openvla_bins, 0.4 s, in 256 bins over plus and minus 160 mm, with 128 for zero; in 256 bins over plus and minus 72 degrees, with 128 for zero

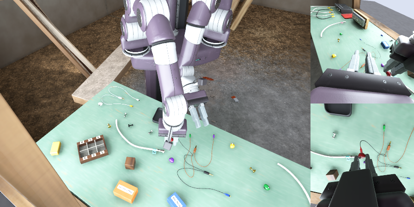R 60 143 799, 1 62 79, 100 3 -3, 20. L 175 75 782, 25 92 -30, -96 20 -20, 22. Camera 734, 0 -71 -71

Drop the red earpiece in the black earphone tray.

123 105 150 128 159 160 0 203 134 115 128 104 104 59
